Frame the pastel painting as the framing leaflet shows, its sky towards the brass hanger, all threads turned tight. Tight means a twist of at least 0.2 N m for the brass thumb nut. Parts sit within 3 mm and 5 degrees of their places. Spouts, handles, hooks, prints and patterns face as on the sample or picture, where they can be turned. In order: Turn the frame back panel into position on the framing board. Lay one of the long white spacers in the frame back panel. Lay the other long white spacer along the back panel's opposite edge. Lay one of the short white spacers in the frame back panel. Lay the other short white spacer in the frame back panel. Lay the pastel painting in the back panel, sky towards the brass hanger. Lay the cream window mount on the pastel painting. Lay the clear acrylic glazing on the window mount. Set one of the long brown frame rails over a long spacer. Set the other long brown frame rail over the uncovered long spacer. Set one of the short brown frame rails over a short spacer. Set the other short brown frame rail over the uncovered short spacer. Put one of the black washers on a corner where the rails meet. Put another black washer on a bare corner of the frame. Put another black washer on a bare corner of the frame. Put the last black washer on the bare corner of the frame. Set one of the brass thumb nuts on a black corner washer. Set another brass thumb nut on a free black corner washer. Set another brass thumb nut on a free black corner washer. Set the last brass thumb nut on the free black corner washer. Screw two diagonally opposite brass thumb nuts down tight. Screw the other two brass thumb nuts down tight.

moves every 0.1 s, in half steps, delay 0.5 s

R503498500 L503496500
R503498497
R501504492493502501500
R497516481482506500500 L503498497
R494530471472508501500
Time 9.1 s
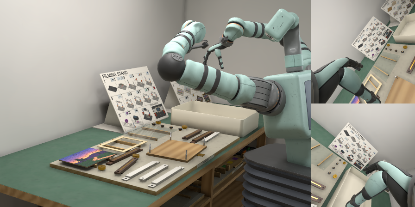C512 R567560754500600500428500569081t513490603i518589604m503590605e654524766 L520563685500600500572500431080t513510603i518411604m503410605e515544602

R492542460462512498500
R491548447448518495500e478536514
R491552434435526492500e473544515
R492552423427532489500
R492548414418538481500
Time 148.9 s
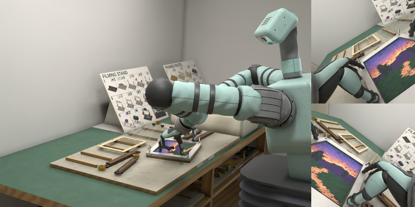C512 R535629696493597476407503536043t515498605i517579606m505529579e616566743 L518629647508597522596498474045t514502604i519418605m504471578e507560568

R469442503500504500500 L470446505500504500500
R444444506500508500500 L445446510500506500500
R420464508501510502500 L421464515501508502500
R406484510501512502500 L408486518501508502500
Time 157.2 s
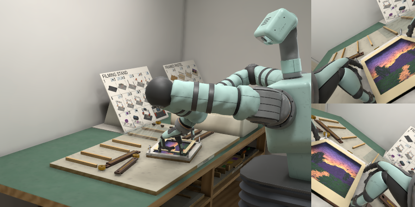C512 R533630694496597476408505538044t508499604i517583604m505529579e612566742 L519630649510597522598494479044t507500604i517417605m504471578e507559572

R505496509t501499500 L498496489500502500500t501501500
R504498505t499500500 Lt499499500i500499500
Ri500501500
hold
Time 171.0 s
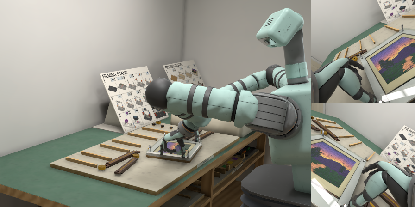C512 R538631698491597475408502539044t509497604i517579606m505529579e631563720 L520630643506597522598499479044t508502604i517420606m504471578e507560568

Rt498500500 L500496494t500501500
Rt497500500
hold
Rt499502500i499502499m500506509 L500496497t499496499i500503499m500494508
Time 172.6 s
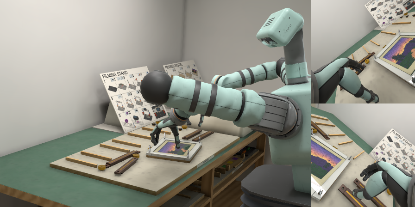C512 R547617712494599486410501544035t513515605i518564605m503561605e640555719 L513615624507598516587502451072t512503605i518418606m503419606e504551542

R503522500 L461484402494552508500
L462486403494550508500
L469486421494540505500
L479490444495530504500
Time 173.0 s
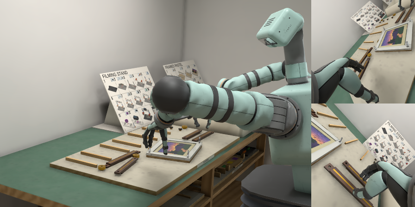C512 R556624724499600499413500550032t513517605i518561605m503561605e647554718 L504612601506600508561503421072t512503605i518418606m503418605e512550510

L490494469497518503500
hold
hold
hold
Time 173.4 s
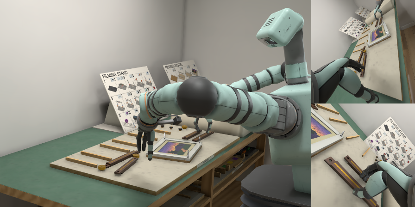C512 R557628725500600500413500550031t513517605i518561605m503561605e646557718 L495609580501600502528502404072t512503605i518418606m503418605e525547492

hold
hold
hold
R501498502 L501498502
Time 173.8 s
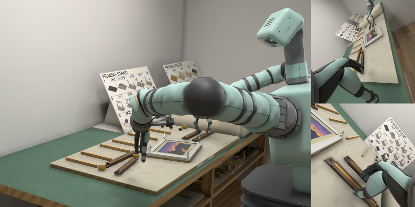C512 R557629725500600500413500550031t513517605i518561605m503561605e646557718 L493608574500600501518501402072t512503605i518418606m503418605e529546488

L503498503
hold
R503498500
hold
R502498499
R502508499
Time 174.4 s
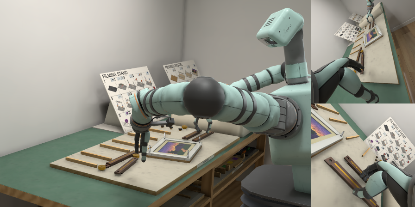C512 R557628725500600500413500550031t513517605i518561605m503561605e646557718 L493609575500600500518500402072t512503605i518418606m503418605e529546489

R502520499
R502524499502502499500
R502522499
R502512499500500500500
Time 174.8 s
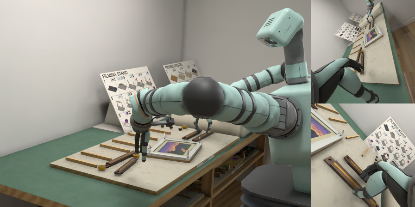C512 R557629725500600500413500550031t513517605i518561605m503561605e646557718 L493609575500600500518500402072t512503605i518418606m503418605e529546489

hold
hold
hold
hold
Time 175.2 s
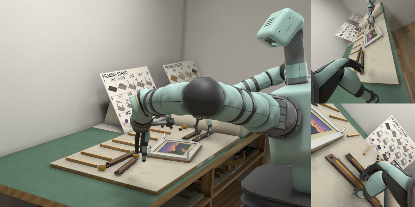C512 R557633725500600500414500551031t513517605i518561605m503561605e645559719 L493609575500600500518500402072t512503605i518418606m503418605e529546489

Rt500505500i500495500m500496500
Rt500510500i500490500m500490500
Rt500503500i500498500m500499500
Rt500508498i500494498m500498499
Rt501513496i500491497m500496498
Rt501514496
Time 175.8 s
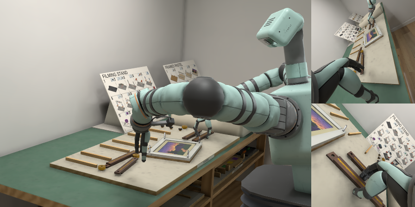C512 R557635725500600500414500551031t513518605i518561605m503561605e645559719 L493609575500600500518500402072t512503605i518418606m503418605e529546489

Ri499491498
hold
hold
hold
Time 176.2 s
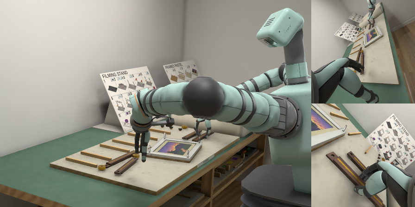C512 R557635725500600500414500551018t513525604i518555605m503557605e645559719 L493609575500600500518500402072t512503605i518418606m503418605e529546489

R502482499
R502464499
R501440492e506470495 Le497500503
R497422479500498500500
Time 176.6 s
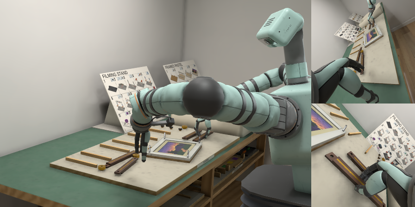C512 R557635725500600500414500551016t513526604i517553605m503555604e645559719 L493609575500600500518500402072t512503605i518418606m503418605e529546489

R491432452500496500500
R483454425500494500500
R479478410500492500500
R476492405498492501500
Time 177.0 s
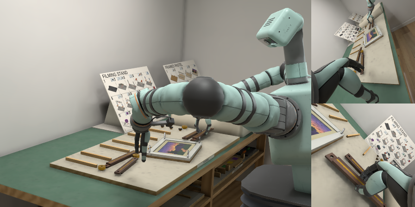C512 R557630725500600500414500551016t513526604i517553605m503555604e646558719 L493609575500600500518500402072t512503605i518418606m503418605e529546489

R476496405498492501500
R478498403500492500500
R479498402500492500500
R478496403498490501500e423508493
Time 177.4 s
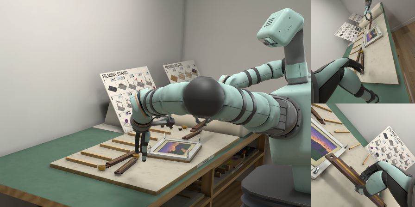C512 R554617713500600501412500548016t513526604i517553605m503555604e646553718 L493609575500600500518500402072t512503605i518418606m503418605e529546489

R478498403498490501500e420504490
R479500408498492501500
R484506426500494500500
R490512448500496500500
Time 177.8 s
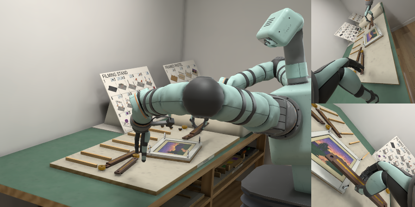C512 R548617691500600501409499542016t513526604i517553605m503555604e634555719 L493609575500600500518500402072t512503605i518418606m503418605e529546489

R496512474
R502508493498498501500
R503504500
R501502502
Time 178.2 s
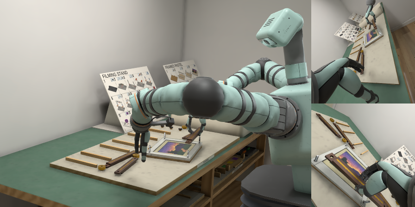C512 R543618671499600500407499536016t513526604i517553605m503555604e617556717 L493609575500600500518500402072t512503605i518418606m503418605e529546489

R503500500
hold
hold
hold
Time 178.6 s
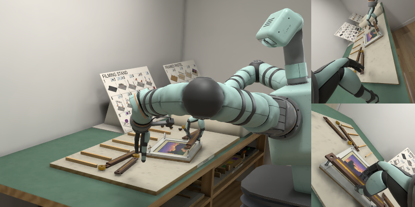C512 R542620666499600500406499535016t513526604i517553605m503555604e610559715 L493609575500600500518500402072t512503605i518418606m503418605e529546489

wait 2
R504502502497498500500
R504506502496498501500
R504504502497498503500
R503500500
R503502500
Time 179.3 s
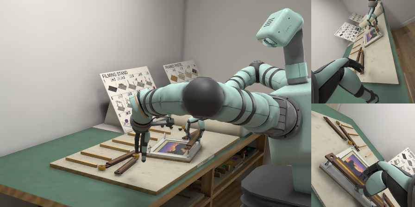C512 R542621666499600500406499535016t513526604i517553605m503555604e611559715 L493609575500600500518500402072t512503605i518418606m503418605e529546489

R503506500
R503508500
R502506499
R502502499
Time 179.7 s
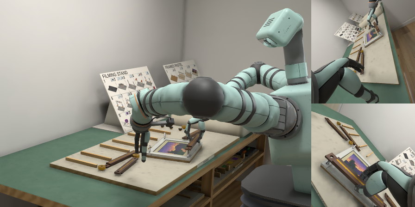C512 R542622666498600498406499533016t513526604i517553605m503555604e612561716 L493609575500600500518500402072t512503605i518418606m503418605e529547489

hold
hold
hold
hold
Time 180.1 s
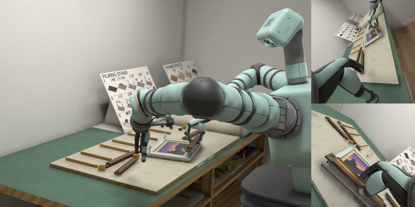C512 R542624666498600498406499533016t513526604i517553605m503555604e612562716 L493609575500600500518500402072t512503605i518418606m503418605e529547489

R503500500
R503504500
R503516500
R503524500
R503516500
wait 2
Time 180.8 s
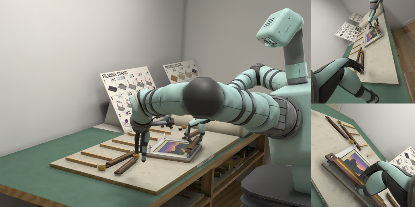C512 R542625666498600498406499533016t513526604i517553605m503555604e612562716 L493609575500600500518500402072t512503605i518418606m503418605e529546489

hold
hold
R503498500t501506499i500496499m500498500 L495500528500490500500t500495500i499504500m500505500
R503500500t501500500i500499500m500499500 L484504558500478500500t500490500i499509500m500511500
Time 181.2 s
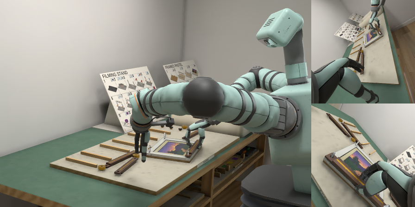C512 R542629666498600498406499533016t513526604i517553605m503555604e611565716 L493609575500600500518500402072t512503605i518418606m503418605e529547489

Rt500499500i500501500m500501500 L480508581500472500500t500489500i500510500m500512500e442500565
R503498500t500498500i500502500m500502500 L477508593498466501500t500490500i500509500m500512500
Rt500498500i500503500m500503500 L475506597500464503500t500490500i500509500m500512500
R503494500t500497500i500503500m500503500 L475508600501464502500t500490500i500510500m500505500
R502478499t500491500i500510500m500509500 L475508597501464502500t500497500i500504500m500505500
